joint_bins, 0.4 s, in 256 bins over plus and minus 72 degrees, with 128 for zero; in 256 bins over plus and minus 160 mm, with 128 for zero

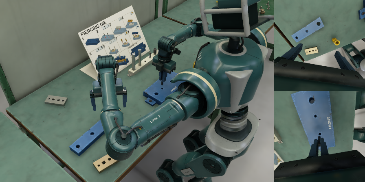R joints 75 21 -81 116 -101 99 4, 341 -25 922, 1 0 -100, -100 1 -1, 9. L joints 84 84 -67 124 -81 105 1, 331 361 1033, 0 1 -100, -64 -77 0, 110. Torso joints 385. Base. Camera -256 884 1834, 47 -56 -68, -76 -65 0

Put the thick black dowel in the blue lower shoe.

127 128 127 128 127 127 128 0 128 128 128 128 128 128 128 255 128 128 128 128
